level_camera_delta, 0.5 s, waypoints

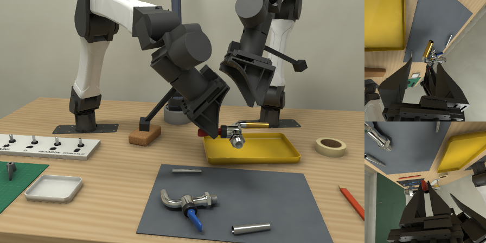R 64 277 612, 70 71 11, -15 0 99, 13. L 169 228 679, -27 88 -40, 9 -39 -92, 60. Camera 404, 0 38 93, 100 0 0

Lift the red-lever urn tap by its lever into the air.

R492488501498494499490 L498499499499504498500
